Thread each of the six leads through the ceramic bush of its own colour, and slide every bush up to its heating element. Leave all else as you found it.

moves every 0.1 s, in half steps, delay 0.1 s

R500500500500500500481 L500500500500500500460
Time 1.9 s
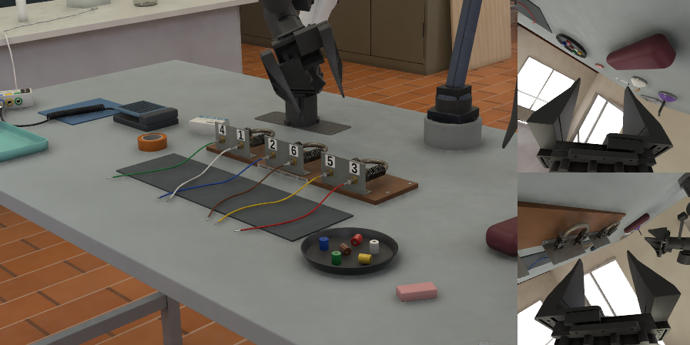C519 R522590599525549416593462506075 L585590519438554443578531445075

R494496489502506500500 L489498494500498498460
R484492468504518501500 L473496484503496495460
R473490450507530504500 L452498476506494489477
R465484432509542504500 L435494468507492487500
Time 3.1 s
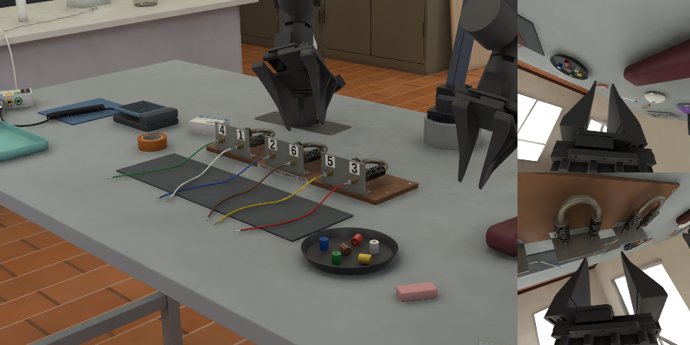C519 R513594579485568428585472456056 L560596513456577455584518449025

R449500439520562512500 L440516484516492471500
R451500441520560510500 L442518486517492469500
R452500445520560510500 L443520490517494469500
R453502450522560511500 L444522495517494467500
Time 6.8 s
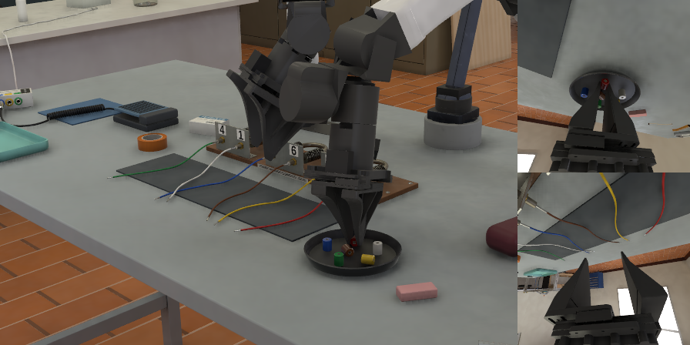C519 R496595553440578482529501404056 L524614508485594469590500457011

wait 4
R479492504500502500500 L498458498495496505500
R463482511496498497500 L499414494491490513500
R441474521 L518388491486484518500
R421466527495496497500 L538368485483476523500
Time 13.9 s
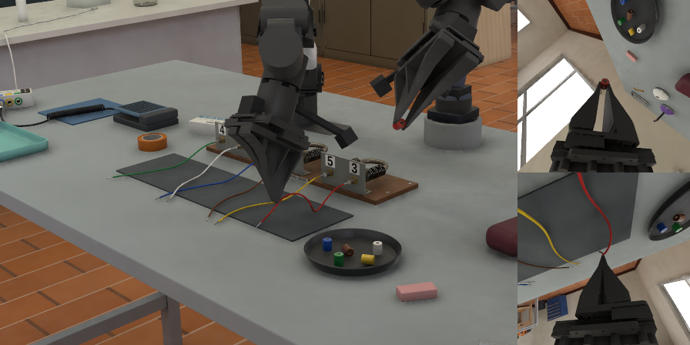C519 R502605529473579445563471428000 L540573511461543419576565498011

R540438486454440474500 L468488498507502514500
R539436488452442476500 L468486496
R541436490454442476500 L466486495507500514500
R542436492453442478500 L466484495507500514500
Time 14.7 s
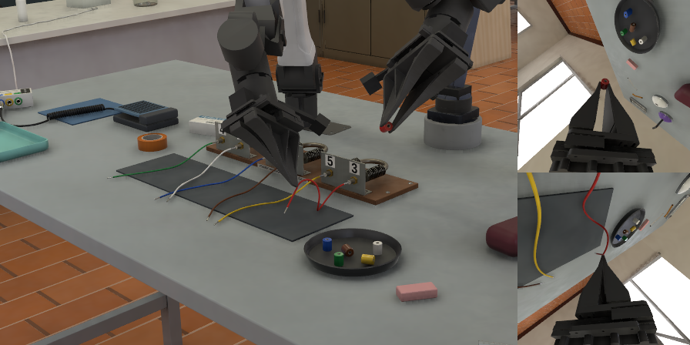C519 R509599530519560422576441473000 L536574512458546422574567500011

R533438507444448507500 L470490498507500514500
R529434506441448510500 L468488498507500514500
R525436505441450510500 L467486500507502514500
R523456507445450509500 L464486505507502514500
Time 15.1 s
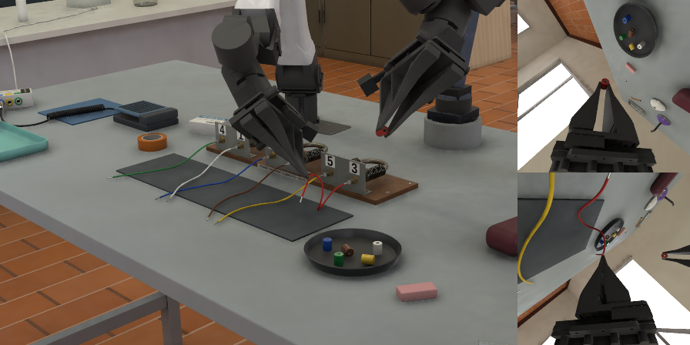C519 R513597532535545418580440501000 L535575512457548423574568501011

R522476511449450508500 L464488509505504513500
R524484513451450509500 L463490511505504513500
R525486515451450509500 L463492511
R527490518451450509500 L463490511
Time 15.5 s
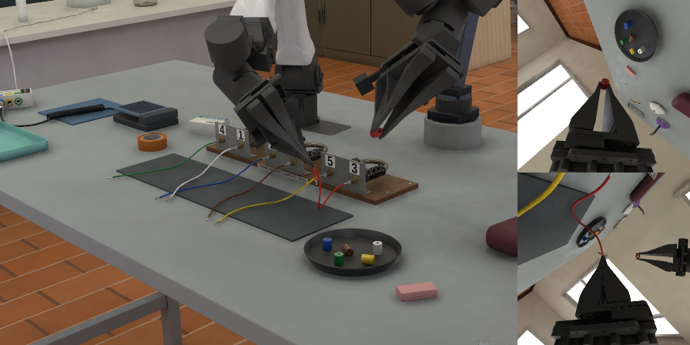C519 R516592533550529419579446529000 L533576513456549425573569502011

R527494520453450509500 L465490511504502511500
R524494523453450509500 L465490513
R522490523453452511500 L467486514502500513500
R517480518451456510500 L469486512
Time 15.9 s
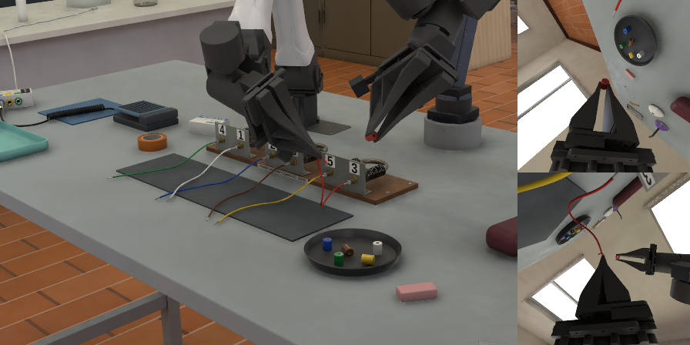C519 R519590535565516426572457554000 L531577515455549425572569502011

R514474511455462511500
R509478506464470509500 L474484505
R505486503
L478482500
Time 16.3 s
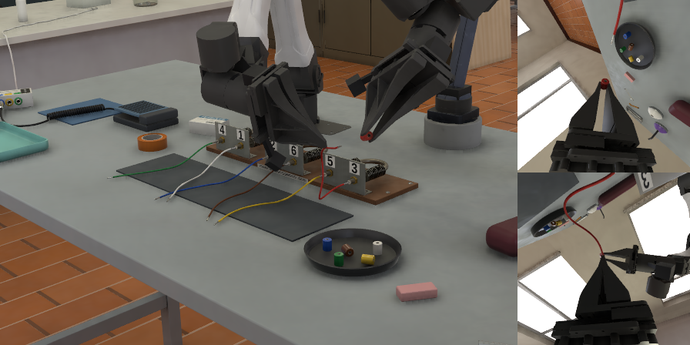C519 R521587536575507434564469570000 L530577516454550426572570503011

hold
hold
hold
hold
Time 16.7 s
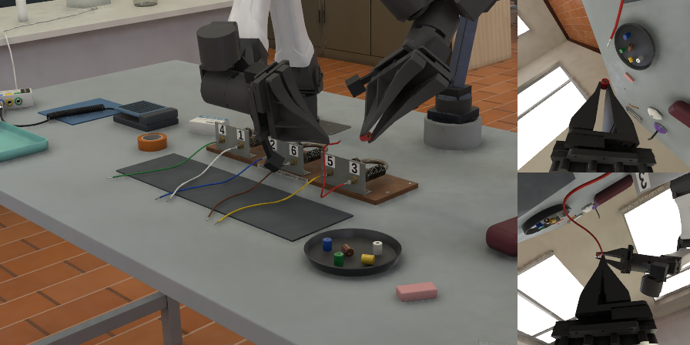C519 R521586537576506436563471572000 L530577516455550426572570503011

hold
hold
hold
hold
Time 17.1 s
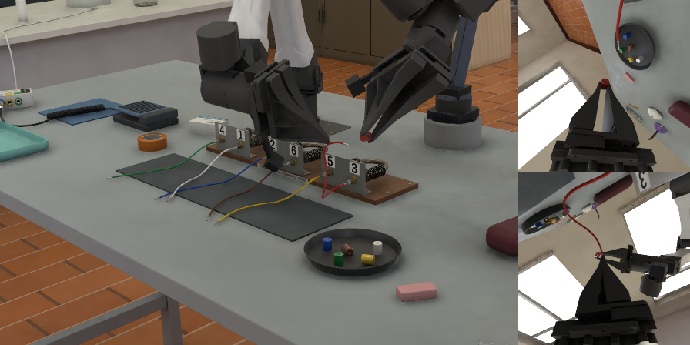C519 R521586537576506436563471572000 L530577516455550426572570503011

hold
hold
hold
hold
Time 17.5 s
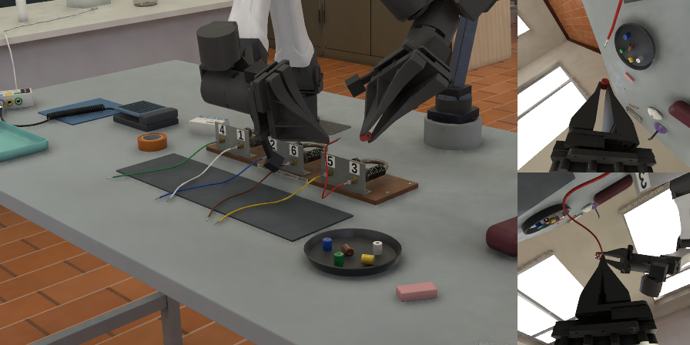C519 R521586537576506436563471572000 L530577516455550426572570503011

hold
hold
hold
hold
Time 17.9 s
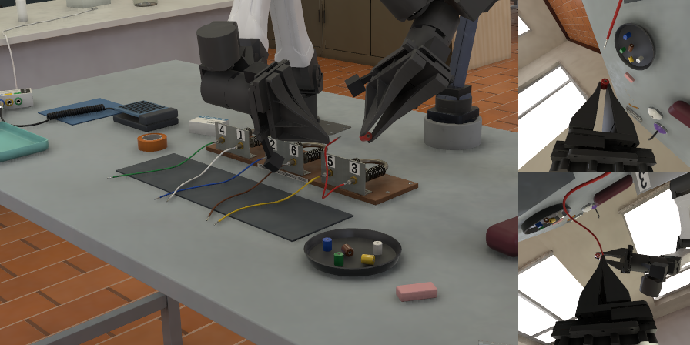C519 R521586537576506436563471572000 L530577516454550426572570503011

hold
hold
hold
hold
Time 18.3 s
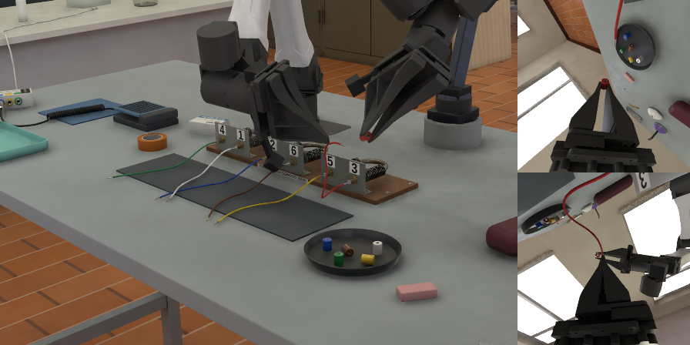C519 R521586537576506436563471572000 L530577516454550426572570503011

hold
hold
L480482498
hold
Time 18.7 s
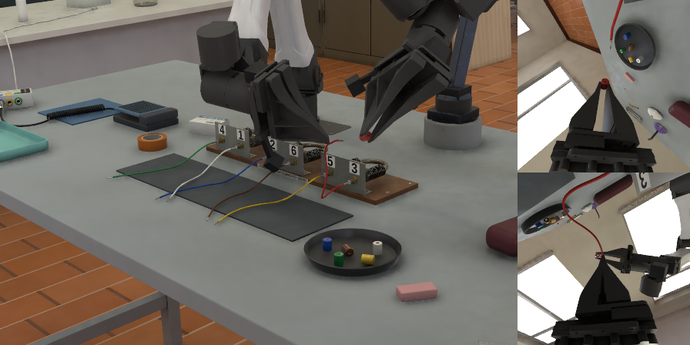C519 R521586537576506436563471572000 L530577516454550426572570503011

hold
hold
hold
hold
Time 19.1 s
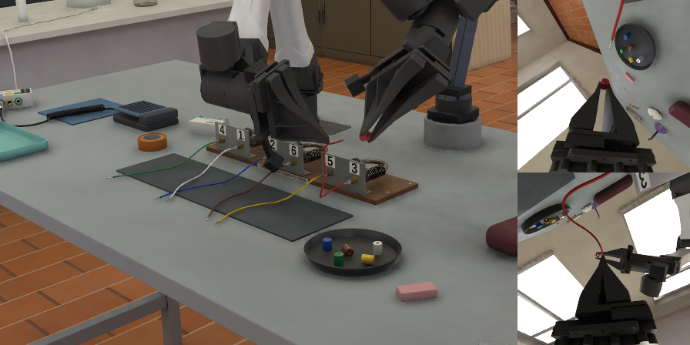C519 R521586537576506436563471572000 L530577516454550426572570503011

hold
hold
hold
hold
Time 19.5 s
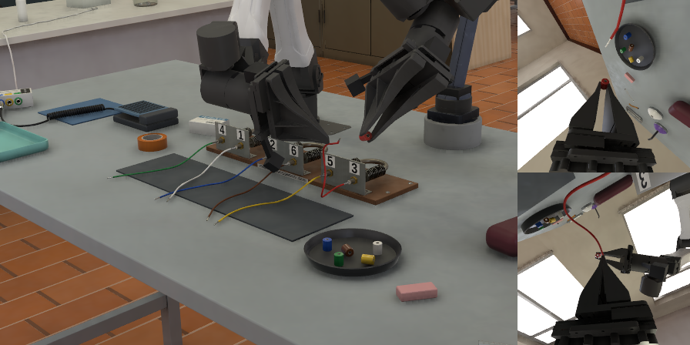C519 R521586537576506436563471572000 L530577516454550426572570503011

hold
hold
hold
hold
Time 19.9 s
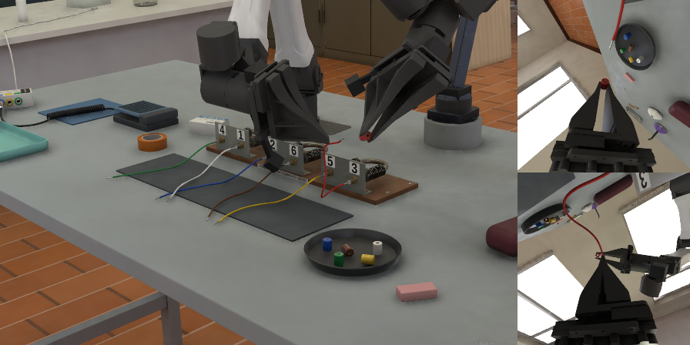C519 R521586537576506436563471572000 L530577516454550426572570503011

hold
hold
hold
hold
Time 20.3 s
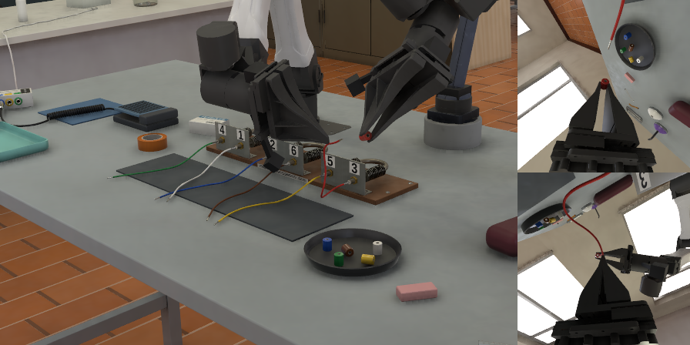C519 R521586537576506436563471572000 L530577516454550426572570503011

hold
hold
hold
hold
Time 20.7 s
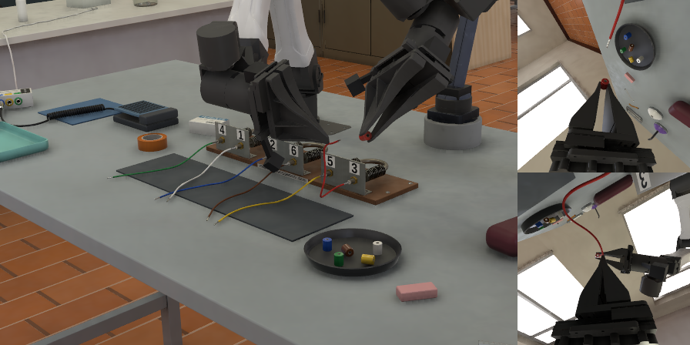C519 R521586537576506436563471572000 L530577516454550426572570503011

hold
hold
hold
hold
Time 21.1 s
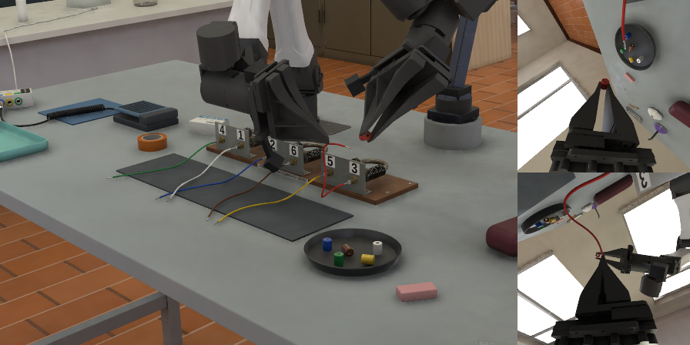C519 R521586537576506436563471572000 L530577516454550426572570503011

hold
hold
hold
hold
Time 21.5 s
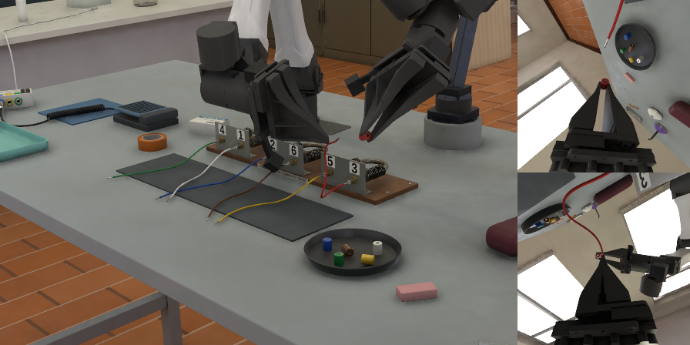C519 R521586537576506436563471572000 L530577516454550426571570503011

hold
hold
hold
hold
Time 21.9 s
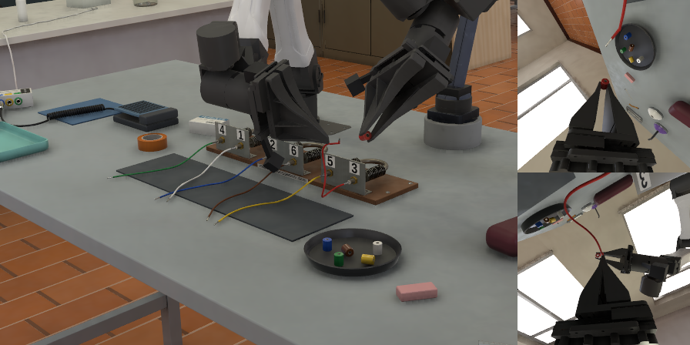C519 R521586537576506436563471572000 L530577516454550426571570503011

hold
hold
hold
hold
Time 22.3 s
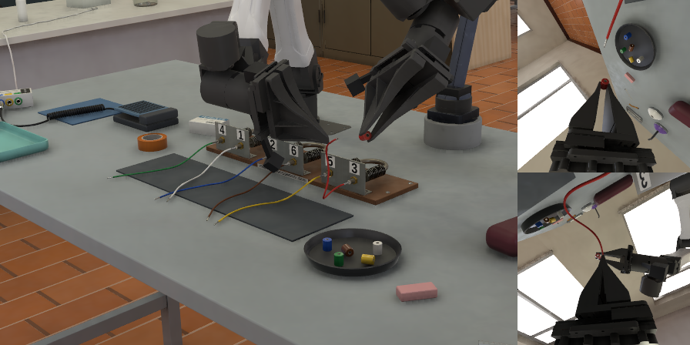C519 R521586537576506436563471572000 L530577516454550426571570503011

hold
hold
hold
hold
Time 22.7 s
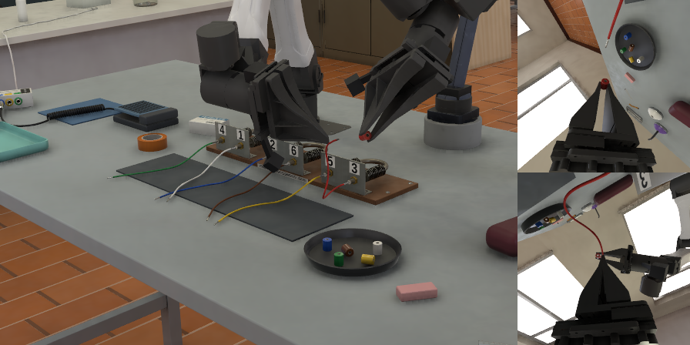C519 R521586537576506436563471572000 L530577516454550426571570503011

hold
hold
hold
hold
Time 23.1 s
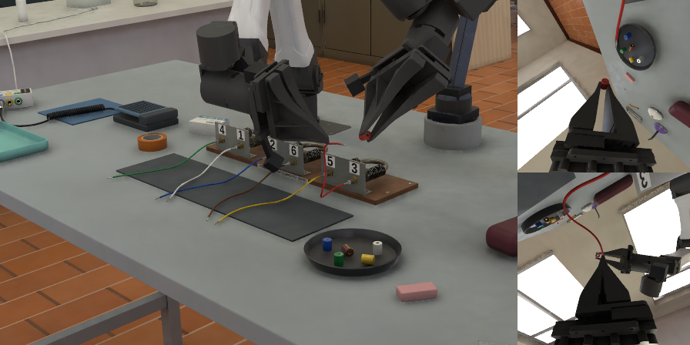C519 R521586537576506436563471572000 L530577516454550426571570503011

hold
hold
hold
hold
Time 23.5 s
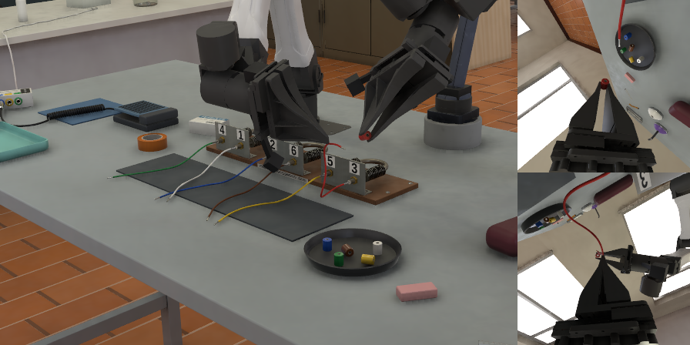C519 R521586537576506436563471572000 L530577516454550426571570503011

hold
hold
hold
hold
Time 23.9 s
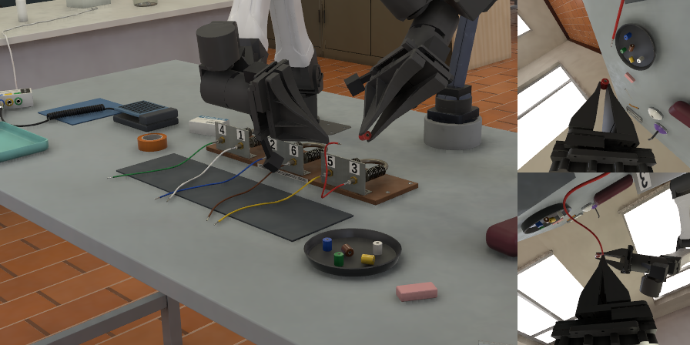C519 R521586537576506436563471572000 L530577516454549426571570503011

hold
hold
hold
hold
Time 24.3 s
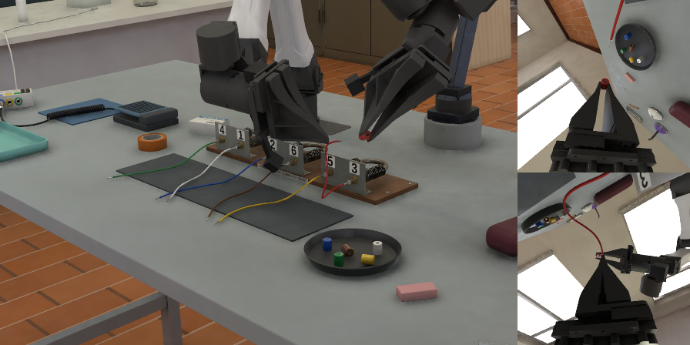C519 R521586537576506436563471572000 L530577516454549426571570503011

hold
hold
hold
hold
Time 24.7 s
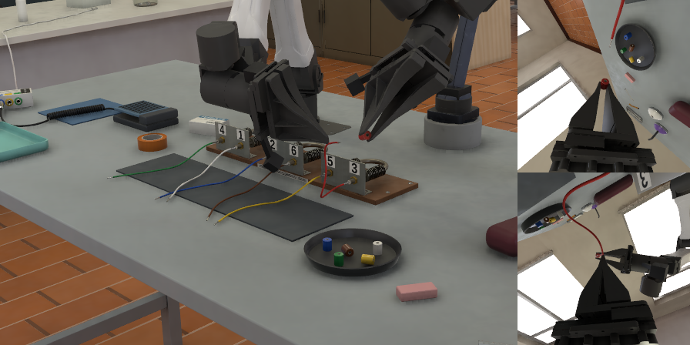C519 R521586536576506436563471572000 L530577516454549426571570503011

hold
hold
hold
hold
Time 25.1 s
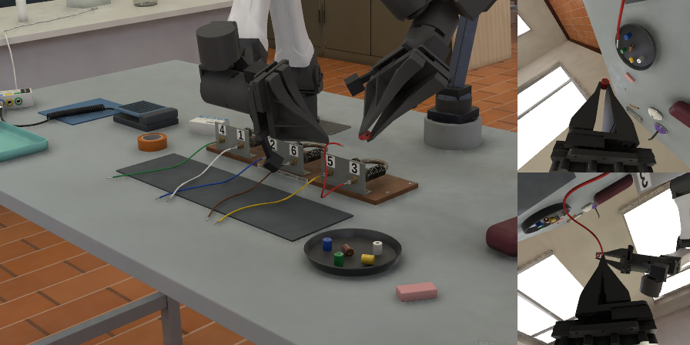C519 R521586536576506436563471572000 L530577516454549426571570503011

hold
hold
hold
hold
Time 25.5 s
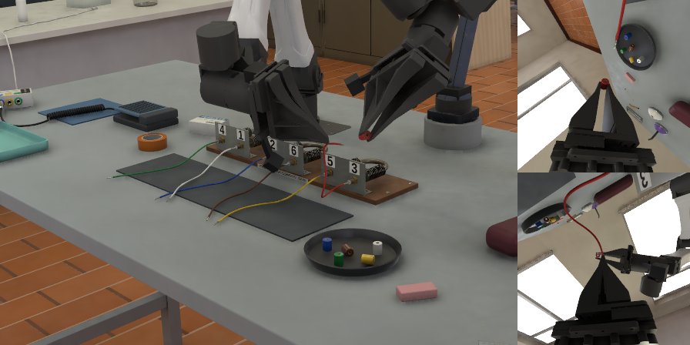C519 R521586536576506436563471572000 L530577516454549426571570503011

hold
hold
hold
hold
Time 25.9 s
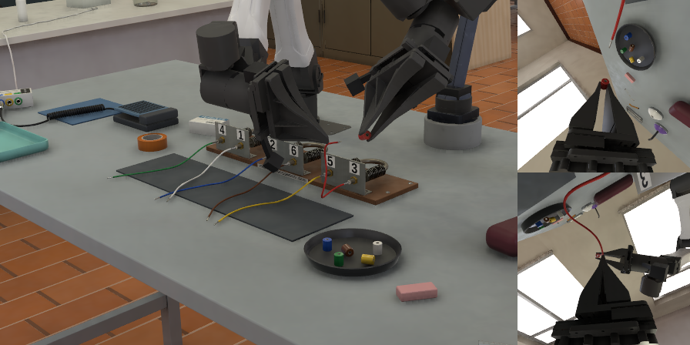C519 R521586536576506436563471572000 L530577516454549426571570503011

hold
hold
hold
hold
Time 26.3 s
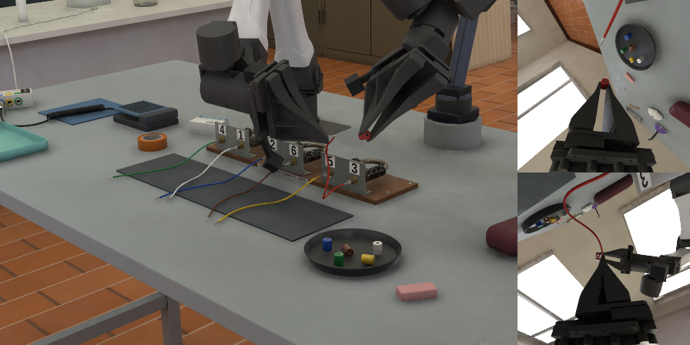C519 R521586536576506436563471572000 L530577516454549426571570503011

hold
hold
hold
hold
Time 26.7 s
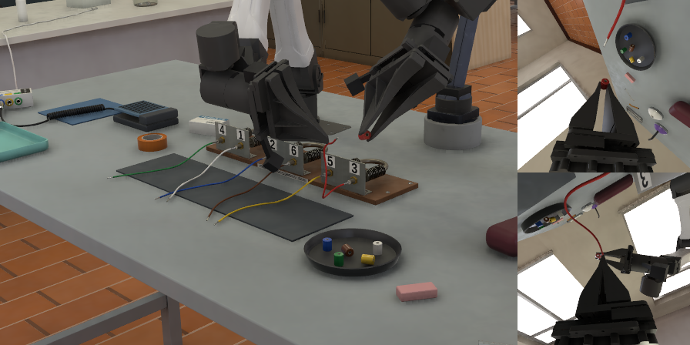C519 R521586536576506436563471572000 L530577516454549426571570503011

hold
hold
hold
hold
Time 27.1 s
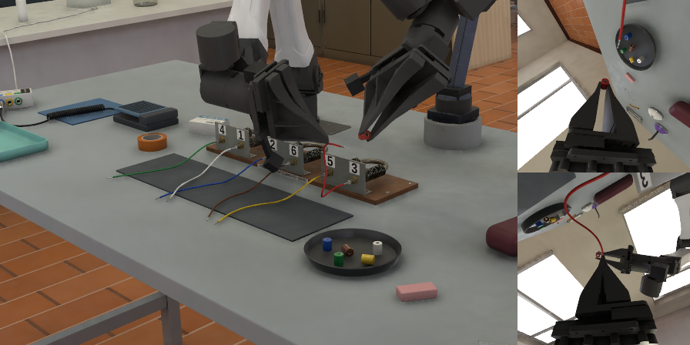C519 R521586536576506436563471572000 L530577516454549426571570503011

hold
hold
hold
hold
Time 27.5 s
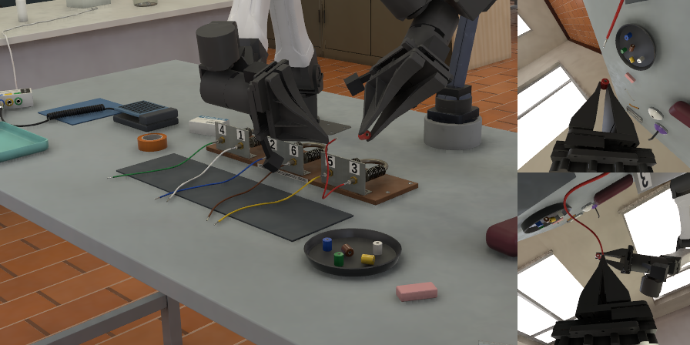C519 R521586536576506436563471572000 L530577516454549426571570503011

hold
hold
hold
R502492500496494497500 L483488513502500509500
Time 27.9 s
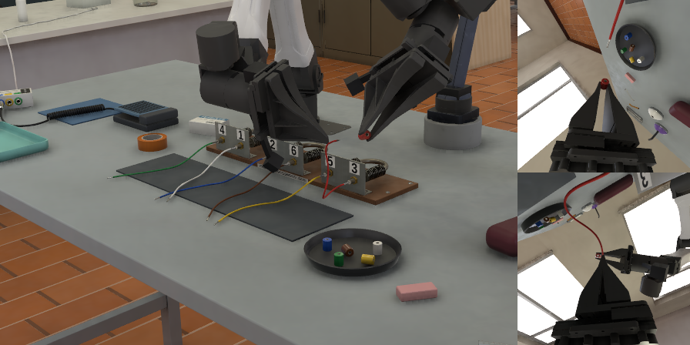C519 R521586536576506436563471572000 L530577516454549426571570503011

R509482508499492494500 L482490527504502511500
R512476513500488492500 L478490540505504513500
R511476515500486492500 L477490544505504513500
R509480514 L481490533
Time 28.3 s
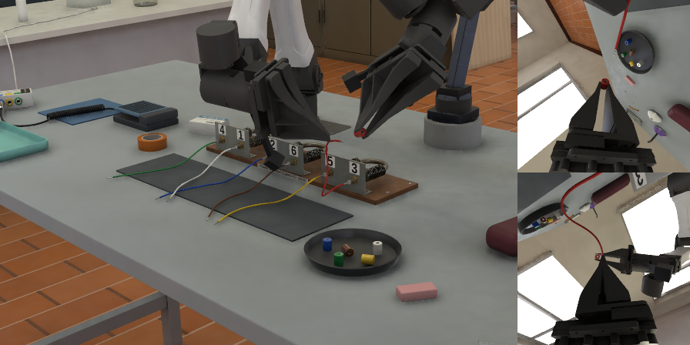C519 R522585537578504438560469574000 L528577521451549428569572502011

R506482509497490495500 L488492518504500509500
hold
hold
hold
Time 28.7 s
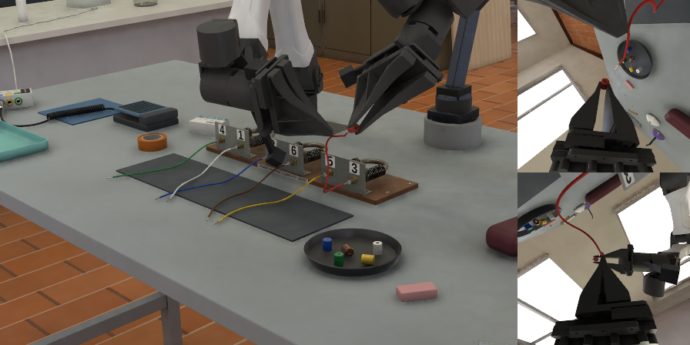C519 R523584539580503440557467575000 L527576523449549429568573503011

hold
hold
hold
hold
